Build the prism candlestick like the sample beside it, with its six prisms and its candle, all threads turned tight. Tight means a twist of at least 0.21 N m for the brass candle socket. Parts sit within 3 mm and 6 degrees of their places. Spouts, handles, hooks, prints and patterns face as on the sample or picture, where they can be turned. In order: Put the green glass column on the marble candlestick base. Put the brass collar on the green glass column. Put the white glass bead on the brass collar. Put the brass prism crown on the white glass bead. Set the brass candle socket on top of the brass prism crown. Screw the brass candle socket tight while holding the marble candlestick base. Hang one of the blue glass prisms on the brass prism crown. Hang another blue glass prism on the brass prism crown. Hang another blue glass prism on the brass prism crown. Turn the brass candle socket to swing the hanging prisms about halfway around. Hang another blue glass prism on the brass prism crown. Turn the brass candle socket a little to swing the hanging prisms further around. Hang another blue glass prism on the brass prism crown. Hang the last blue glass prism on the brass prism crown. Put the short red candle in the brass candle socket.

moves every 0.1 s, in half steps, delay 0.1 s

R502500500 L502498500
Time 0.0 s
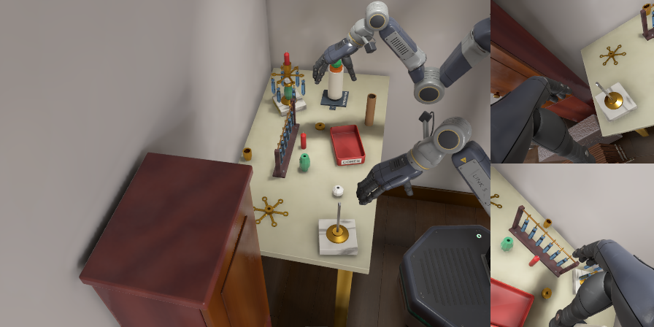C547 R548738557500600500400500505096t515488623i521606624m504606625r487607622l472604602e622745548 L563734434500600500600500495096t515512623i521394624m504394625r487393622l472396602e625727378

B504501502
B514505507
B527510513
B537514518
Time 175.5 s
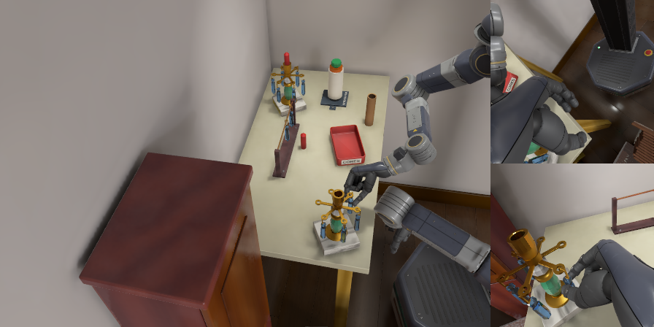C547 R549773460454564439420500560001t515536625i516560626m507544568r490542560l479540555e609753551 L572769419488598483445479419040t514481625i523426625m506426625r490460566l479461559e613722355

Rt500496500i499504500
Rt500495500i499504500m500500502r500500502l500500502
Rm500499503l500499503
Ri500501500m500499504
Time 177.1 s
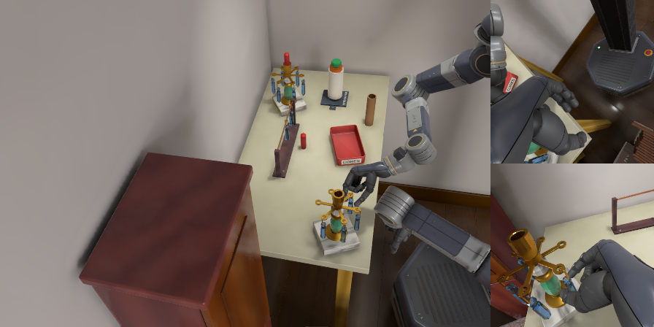C547 R549773460454564439420500560009t515530625i516564626m506543574r490540566l478539559e609753551 L572769419488598483445479419040t514481625i523426625m506426625r490460566l479461559e613722355

R523492532500498498500e513488531 L486476515500478500500
R523488549504494496500e513474552 L480466522498470502500
R518484560509490493500e514460562 L475460526498466502500
R508486561515486489500e506448563 L473456528500464502500
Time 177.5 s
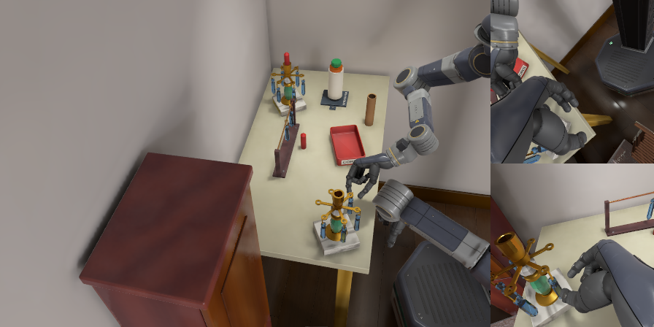C547 R553772468457567439418500557009t515530625i516564626m506543574r490540566l478539559e612750558 L568763422491598480460478411040t514481625i523426625m506426625r490460566l479461559e611721355

R496488558519482490500e498436560 L473454528500462502500
R491488553519482490500e495432554 L471454529500462500500
R491488549519484490500e496434544 L469454529500464500500e473468513
R494492538515488491500e497448532 L467456531500464502500e474466516
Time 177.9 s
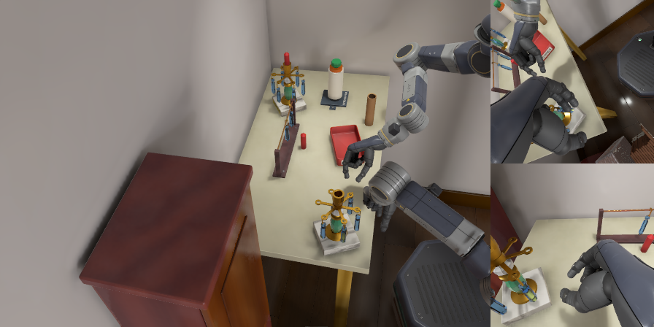C547 R553770480469576443412500548009t515530625i516564626m506543574r490540566l478539559e613737571 L563754428496597478484478404040t514481625i523426625m506426625r490460566l479461559e605715358

R498494524509492495500e498464520 L469458531502462502500e474470518
R501496510504496498500 L469464531502462502500
R502498502 L467470529502464500500
L465476529502464500500
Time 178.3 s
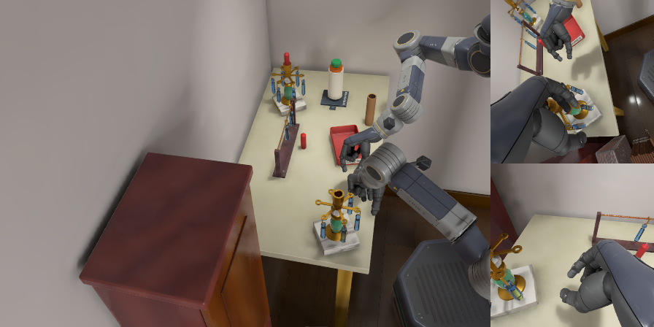C547 R552769486476582448409500542009t515530625i516564626m506543574r490540566l478539559e612729576 L554744436502598478516478404040t514481625i523426625m506426625r490460566l479461559e600709361

L465484529500464500500
L465490531500464500500
L465498531502462500500e480484524
L463506529502462500500
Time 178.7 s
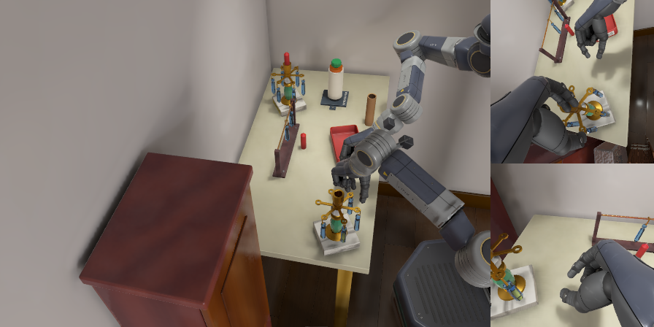C547 R552769486476582448409500542009t515530625i516564626m506543574r490540566l478539559e612729576 L547741442508598480539478410040t514481625i523426625m506426625r490460566l479461559e594705367

L463510529502464500500
L467512527500470500500
L474510522500478500500
L487506513500488502500
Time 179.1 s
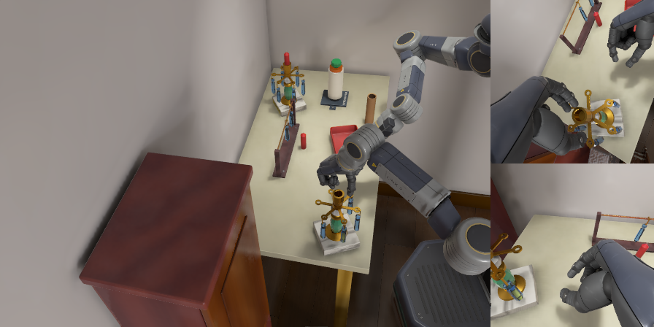C547 R552769486476582448409500542009t515530625i516564626m506543574r490540566l478539559e612729576 L538744449514598484563479425040t514481625i523426625m506426625r490460566l479461559e590703373

hold
hold
L502498498
hold
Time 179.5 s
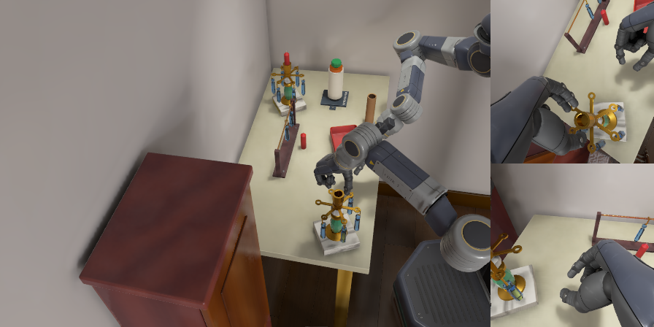C547 R552769486476582448409500542009t515530625i516564626m506543574r490540566l478539559e613729576 L537744450514598484565479427040t514481625i523426625m506426625r490460566l479461559e589703375

L502502500
L504518498
L504534498
L502538498e502518500
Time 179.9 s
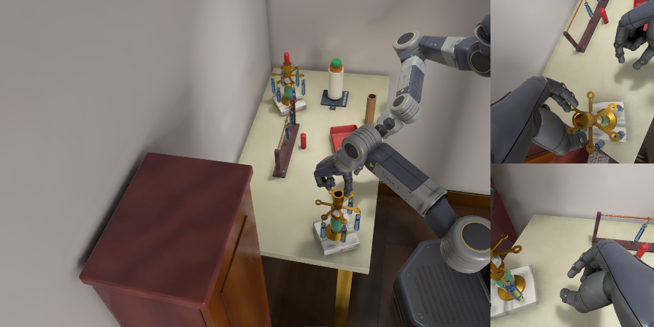C547 R552769486476582448409500542009t515530625i516564626m506543574r490540566l478539559e612729576 L537746450514598484565479427040t514481625i523426625m506426625r490460566l479461559e589704375

L500530498e502510498
L502516498
hold
hold
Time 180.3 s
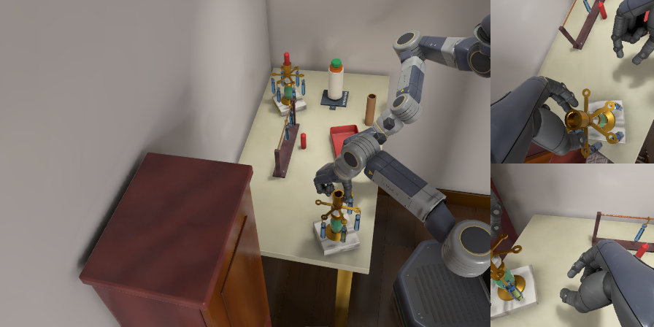C547 R552769486476582448409500542009t515530625i516564626m506543574r490540566l478539559e612729576 L537753450514598484565479427040t514481625i523426625m506426625r490460566l479461559e589707374

hold
L502500500
Lt501495499i500503500m500504500
Lt501488499i500511500m500512500
Lt500489500i500511500
Lt501492498i500502499m500502498r500500499l500500499
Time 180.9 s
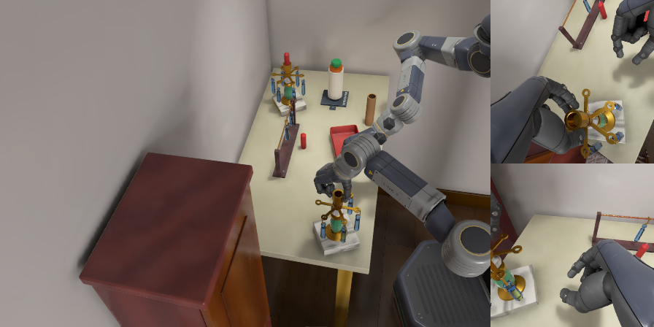C547 R552769486476582448409500542009t515530625i516564626m506543574r490540566l478539559e612729576 L537753450514598484565479427031t515476624i523430625m506431625r490460566l479461559e589707374

Lt502476492i499506497m500507495r500500497l500500498
Lt504462483i498514494m499515492l500500497
L500498500502500500500t504461482i498517495m499517493r500500497
Lt504460481i498519494m499520492r500500497l501499498
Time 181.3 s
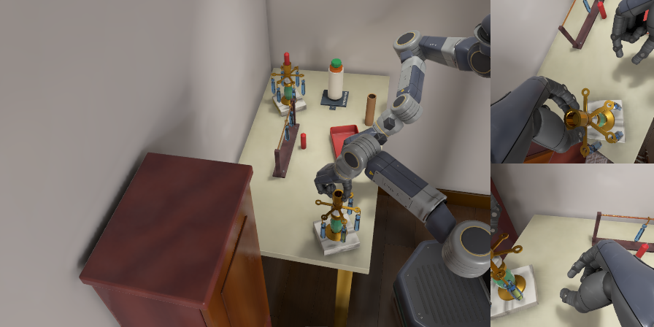C547 R552769486476582448409500542009t515530625i516564626m506543574r490540566l478539559e612729576 L537753450514598484565479427024t516472624i523433624m506432624r490460564l479461557e589707374

Lr500500497l501499498
Lr500500497l501499498
Lt504461482i497517494r500500497l500500498
L500496500500504500500t504463483i497516495m500518493l500500498
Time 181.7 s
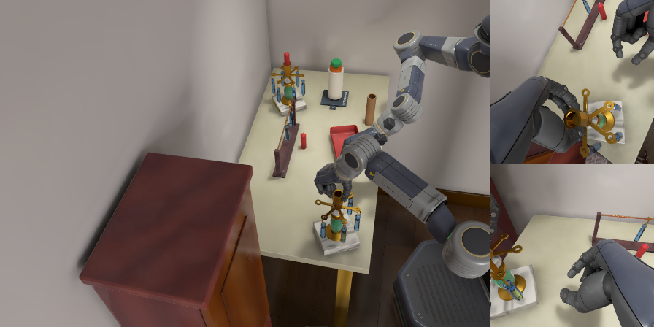C547 R552769486476582448409500542009t515530625i516564626m506543574r490540566l478539559e612729576 L537753450514598485565480427024t516472624i524434624m505433624r490460560l479460554e590707374

L500496500500510500500t503464484m501517493r500499497l500500498
L500496500500516500500
L500496502498522500500t502466485i499516495m500516493l500499499
L502496502498528500500t500466486i499515495r499499499
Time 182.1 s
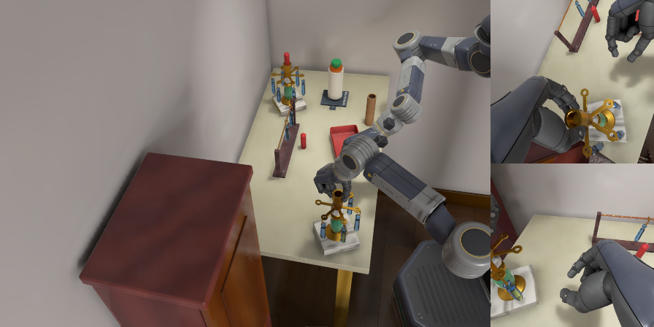C547 R552769486476582448409500542009t515530625i516564626m506543574r490540566l478539559e612729576 L537753450512598484558480421024t518472624i523433625m506433625r491459557l479460552e590708374

L504496502500534500500t498467486m500515494l500499499
L504496502500540500500m501514494r499499499
L506496505500546500500t496468487m501513494r500499499e490500517
L508496505500552498500
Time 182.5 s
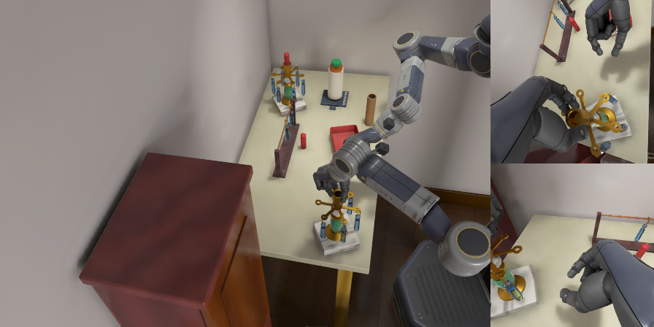C547 R552769486476582448409500542009t515530625i516564626m506543574r490540566l478539559e612729576 L536753449507598481536480409024t521472624i523432625m506435625r490458556l478458551e589709376

L508496501498556500500t493470488m500512495
L506496501500554500500t492470488r500499500
L504496498500548500500
L504496498498542500500t491470488e488490525
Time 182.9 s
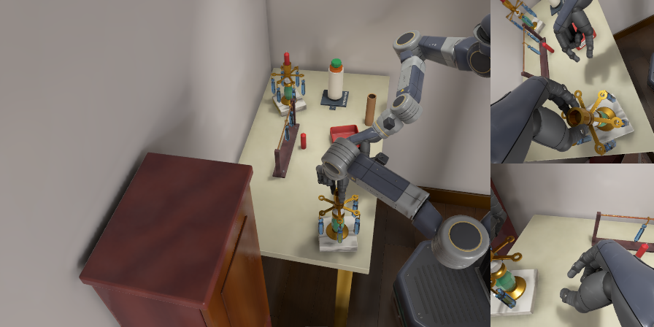C547 R552769486476582448409500542009t515530625i516564626m506543574r490540566l478539559e612729576 L537753450499598480498480402023t522471624i523431625m506435625r490457556l478458551e587710380

L504496498498538500500
L504496500498532500500t489471488
L504496500498526500500
L504496498500520500500
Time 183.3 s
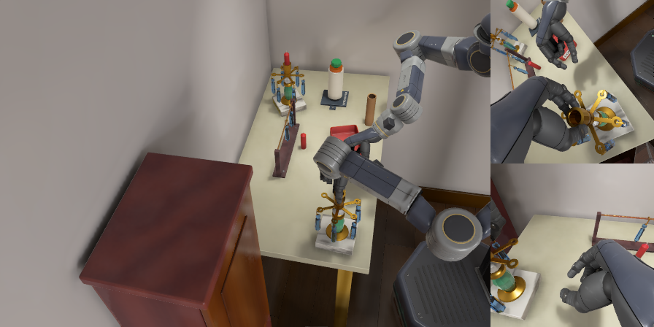C547 R552769486476582448409500542009t515530625i516564626m506543574r490540566l478539559e613729576 L537753450494598480473479406023t521471624i523431625m505435625r490457556l478458551e585709384

L504496498500514500500
L504498498498506498500t490471487
L504498500498500498500
L504498500498498500500
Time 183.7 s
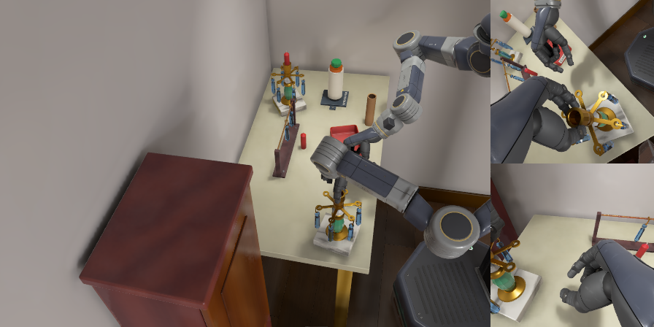C547 R552769486476582448409500542009t515530625i516564626m506543574r490540566l478539559e613729576 L537753450493598481467480408024t518471624i523431625m505435625r490457556l478458551e584709386

hold
hold
hold
Lt491471488m501511495
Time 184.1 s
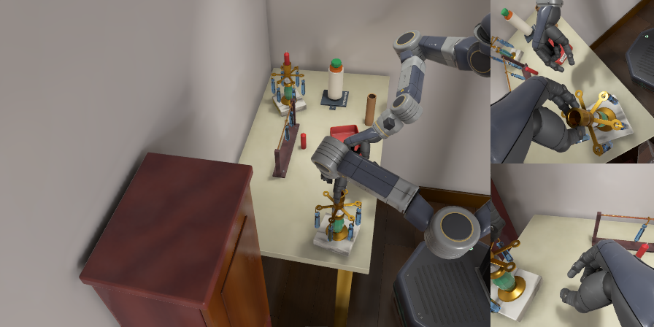C547 R552769486476582448409500542009t515530625i516564626m506543574r490540566l478539559e613729576 L537753450493598481469480407024t517472624i523431625m505435625r490457556l478458551e584709386

L504498498
L506498499
hold
hold
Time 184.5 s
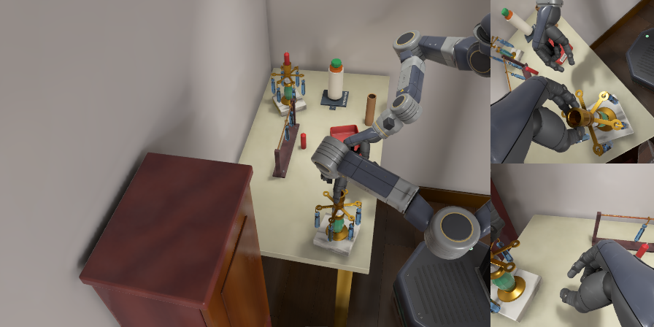C547 R552769486476582448409500542009t515530625i516564626m506543574r490540566l478539559e613729576 L537753450493598481469480407024t515472624i523431625m506435625r490457556l478458551e584709385

Lt495481493i499511497m500508497
Lt499495499i500503500m500502500
Lt500501500i500499500m500499500
Lt500502500i500498500m500497500
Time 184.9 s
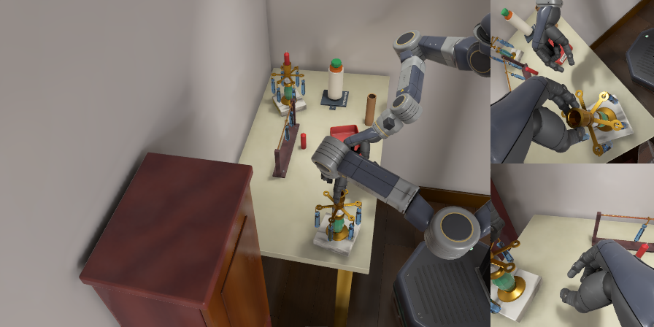C547 R552769486476582448409500542009t515530625i516564626m506543574r490540566l478539559e613729576 L537753450493598481469480407026t516473624i523431625m506435625r490457556l478458551e584709385

Lt500503500i500497500m500496500
Lt500506500i500495500m500494500r500500501l500500501
L502498498t500507500i500494500m500494500r500503503l500501503
Lt499505500i500498500r500503504
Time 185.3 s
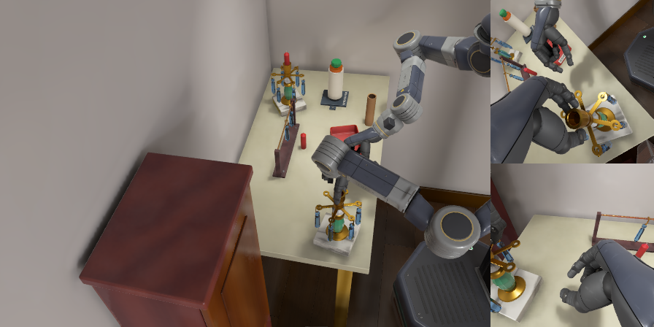C547 R552769486476582448409500542009t515530625i516564626m506543574r490540566l478539559e613729576 L537753450493598481468479408036t516478624i524426625m506429625r490457557l478459551e584709386

Lt499502500i500501500r500503505l501502505
Lr500500506l500500503
Lr500499504l500500503
Lr500499503l500500502
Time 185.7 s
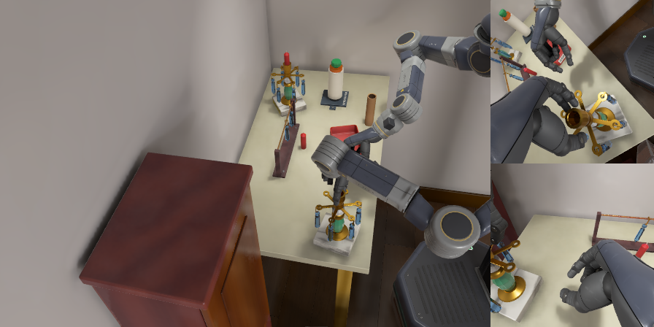C547 R552769486476582448409500542009t515530625i516564626m506543574r490540566l478539559e613729576 L537753450493598481468479408041t515481624i523426625m506426625r490460563l478460556e584709386

Lr500500502
Ll500500501
Ll500500501
hold
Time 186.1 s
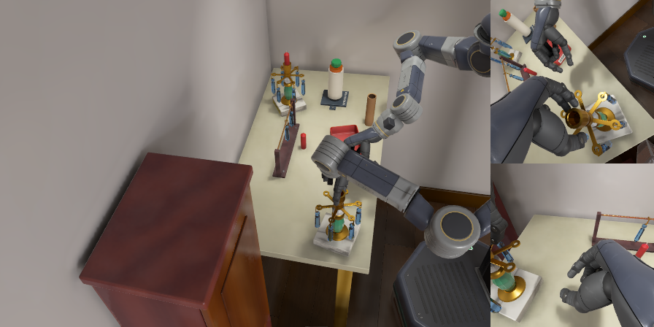C547 R552769486476582448409500542009t515530625i516564626m506543574r490540566l478539559e613729576 L537753450493598481468479408041t515481624i523426625m506426625r490460566l478460558e584709386

hold
Ll501501501
hold
hold
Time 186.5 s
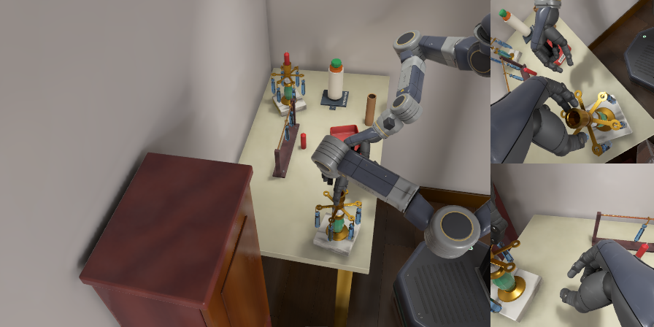C547 R552769486476582448409500542009t515530625i516564626m506543574r490540566l478539559e613729576 L537753450493598481468479408041t515481624i523426625m506426625r490460566l479461559e584709386

hold
hold
hold
R497500514500508500500 L506474497
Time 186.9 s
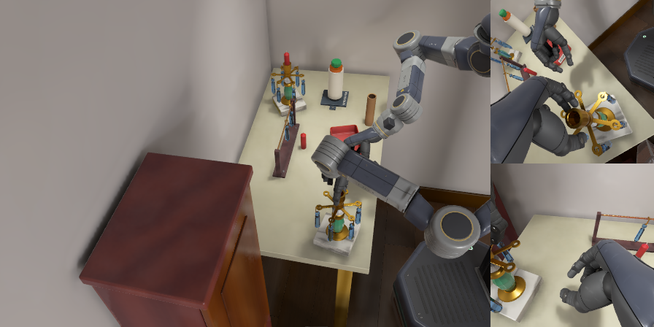C547 R552769486476582448409500542009t515530625i516564626m506543574r490540566l478539559e613729576 L537753450493598481468479408041t515481624i523426625m506426625r490460566l479461560e584709386

R493500529498518502500 L515454491e501474488
R490500543496528504500 L541462474
R485502551496534504500 L567482454502500502500
R483502555496538504500e516520498 L576514443
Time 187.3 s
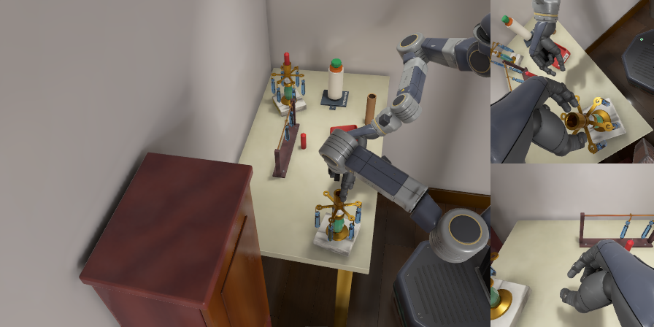C547 R549769494467580450417500556009t515530625i516564626m506543574r490540566l478539559e616732577 L543746446493598481468479408041t515481624i523426625m506426625r490460566l479461560e586706381

R483502555496538504500 L573542437500500498500
R483502555498538504500 L568554438e556542439
R482502557498538504500 L566558442e562538442
R482502557497538506500 L566560442
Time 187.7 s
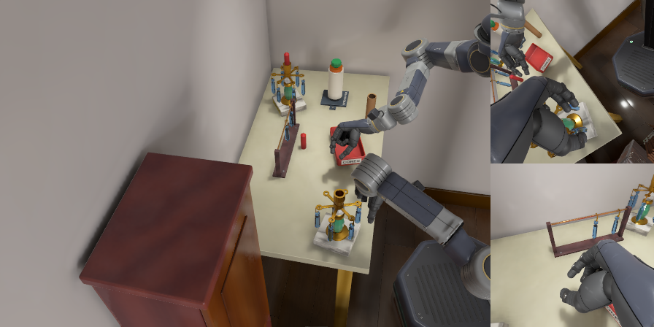C547 R544769506451578460437500577009t515530625i516564626m506543574r490540566l478539559e620736576 L559755433493598481468480408041t515481624i523426625m506426625r490460566l479461560e598714365

R480502556497538506500 L562558444498500500500
R481502554497536506500e499516486 L551548451
R483502555497536506500e495512487 L538536462
R483502555497538506500e492514483 L520518478
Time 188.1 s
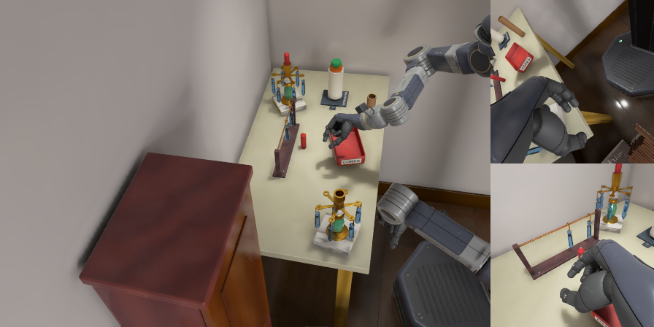C547 R540770518440575472458500591009t515530625i516564626m506543574r490540566l478539559e622741573 L570766422492598481468479408041t515481624i523426625m506426625r490460566l479461560e613723354

R481502554497538506500 L507504495
R478502556499538506500
R480504556500538504500
R481502554501536506500e478506482
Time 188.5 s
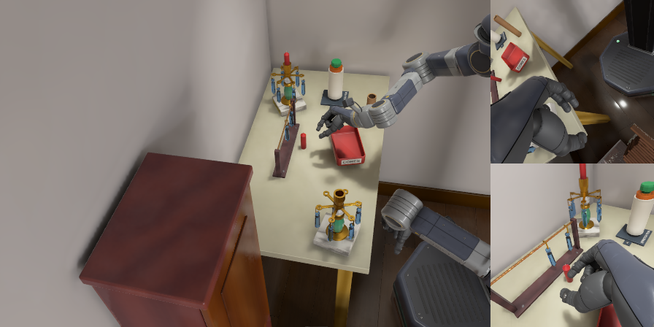C547 R534771533431572493490500599009t515530625i516564626m506543574r490540566l478539559e620745569 L572768419493598480467479408041t515481624i523426625m506426625r490460566l479461560e617724353

R481500552501536506500
R481500554501538506500e483518468
R479502554501538506500e488532457
R479502554501538506500e485530452
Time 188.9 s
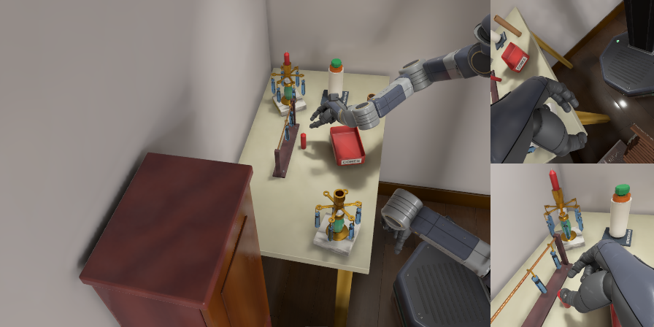C547 R529771546429569514519500598009t515530625i516564626m506543574r490540566l478539559e617747564 L572768419493598480467479408041t515481624i523426625m506426625r490460566l479461560e617724353

R479502554501538506500e478522454
R474506556503536506500e472514455
R470514555504532504500e465502464
R470520543502522504500
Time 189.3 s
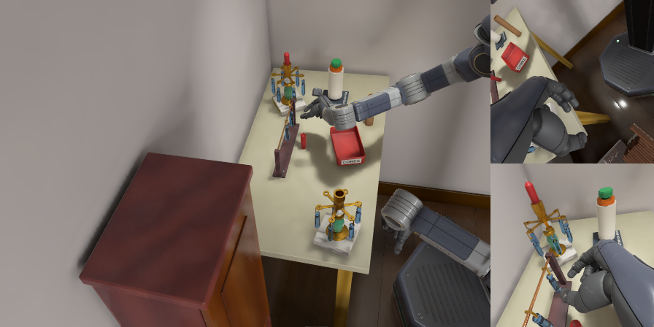C547 R523773559433566535545499589009t515530625i516564626m506543574r490540566l478539559e612753554 L572768419493598480467479408041t515481624i523426625m506426625r490460566l479461560e617724353

R473520529500510502500
R484512515500504502500
hold
hold
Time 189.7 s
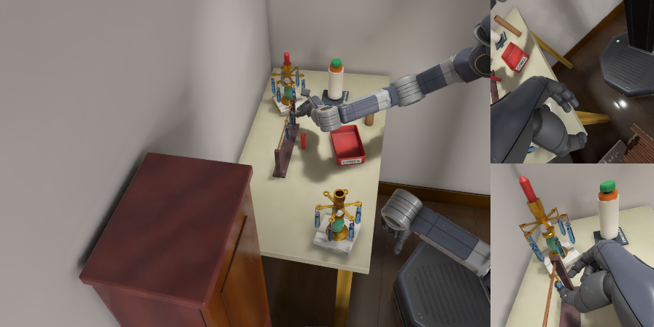C547 R518776565435564540553500585009t515530625i516564626m506543574r490540566l478539559e607751551 L572768419493598480467479408041t515481624i523426625m506426625r490460566l479461560e617724353

hold
R502500500 L502500500
hold
L502502500
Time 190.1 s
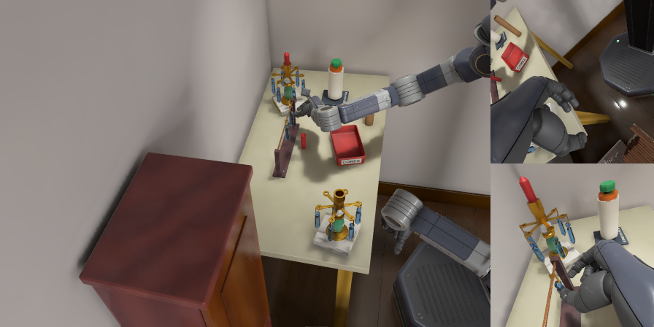C547 R518776565435564540553500585009t515530625i516564626m506543574r490540566l478539559e607751551 L572768419493598480467479408041t515481624i523426625m506426625r490460566l479461560e617724353

hold
L500500500
hold
hold
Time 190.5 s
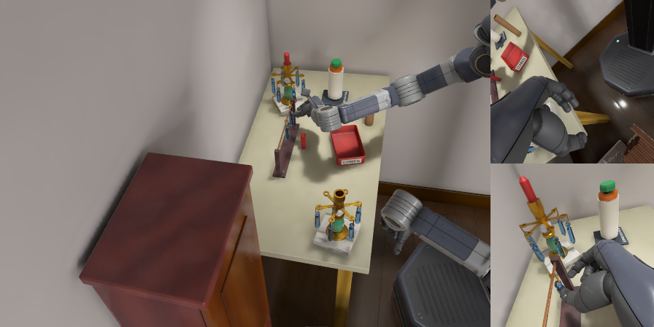C547 R518776565435564540552500585009t515530625i516564626m506543574r490540566l478539559e607751551 L572769419493598480467479408041t515481624i523426625m506426625r490460566l479461560e617724353

hold
R498504504
R493510507
R487514509
